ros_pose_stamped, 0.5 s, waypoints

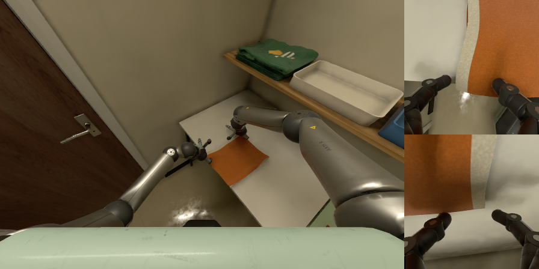R 709 -260 792, 37 -30 -88, 75 66 9, 53, tips 0 -36 145, 23 103 129, 0 34 146, -23 103 129. L 550 -29 789, 37 -41 -83, -82 -56 -9, 53, tips 0 36 145, 23 -102 129, 0 -34 147, -23 -102 130. Base. Head 0 53. Camera 130 -1 1544, 60 0 -80, 0 -100 0
right_pose: {position: {x: 0.7087, y: -0.2599, z: 0.7915}, orientation: {x: 0.409, y: 0.878, z: -0.061, w: 0.239}}
right_gripper: {position: 0.0526}
right_thumb: {thumb_x: 0.0000, thumb_y: -0.0361, thumb_z: 0.1449}
right_index: {index_x: 0.0230, index_y: 0.1026, index_z: 0.1291}
right_middle: {middle_x: 0.0000, middle_y: 0.0342, middle_z: 0.1463}
right_ring: {ring_x: -0.0230, ring_y: 0.1028, ring_z: 0.1289}
left_pose: {position: {x: 0.5497, y: -0.0289, z: 0.7893}, orientation: {x: 0.841, y: -0.458, z: 0.272, w: 0.094}}
left_gripper: {position: 0.0528}
left_thumb: {thumb_x: 0.0000, thumb_y: 0.0361, thumb_z: 0.1451}
left_index: {index_x: 0.0230, index_y: -0.1025, index_z: 0.1291}
left_middle: {middle_x: 0.0000, middle_y: -0.0344, middle_z: 0.1465}
left_ring: {ring_x: -0.0230, ring_y: -0.1020, ring_z: 0.1298}
base: {forward: 0.0000, left: 0.0000, turn_left: 0.000}
head: {pan: 0.000, tilt: 0.918}

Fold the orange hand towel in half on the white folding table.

right_pose: {position: {x: 0.7128, y: -0.2511, z: 0.8619}, orientation: {x: 0.409, y: 0.878, z: -0.061, w: 0.239}}
right_gripper: {position: 0.0521}
right_thumb: {thumb_x: 0.0000, thumb_y: -0.0364, thumb_z: 0.1449}
right_index: {index_x: 0.0230, index_y: 0.1030, index_z: 0.1289}
right_middle: {middle_x: 0.0000, middle_y: 0.0341, middle_z: 0.1461}
left_pose: {position: {x: 0.5536, y: -0.0194, z: 0.8602}, orientation: {x: 0.841, y: -0.457, z: 0.272, w: 0.094}}
left_gripper: {position: 0.0529}
left_thumb: {thumb_x: 0.0000, thumb_y: 0.0364, thumb_z: 0.1450}
left_index: {index_x: 0.0230, index_y: -0.1026, index_z: 0.1289}
left_middle: {middle_x: 0.0000, middle_y: -0.0347, middle_z: 0.1465}
left_ring: {ring_x: -0.0230, ring_y: -0.1041, ring_z: 0.1286}
base: {forward: 0.0001, left: 0.0001, turn_left: 0.000}
head: {pan: -0.003, tilt: 0.918}
